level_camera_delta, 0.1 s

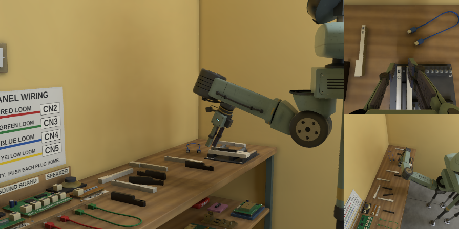R 171 368 1788, -36 91 22, 53 0 85, 31. Base. Camera 440, 0 14 99, 100 0 0

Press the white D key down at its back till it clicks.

R500508500500500500501
